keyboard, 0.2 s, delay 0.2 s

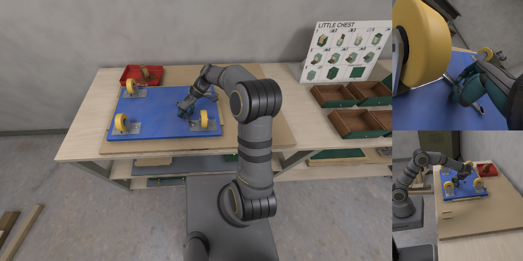R -49 542 423, -10 99 -6, -86 -11 -50, 3, tips 15 27 90, 15 49 92, 5 37 57. Base. Camera 592, 0 84 54, 100 0 0

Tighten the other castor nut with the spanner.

> a4 r1 w5 x3
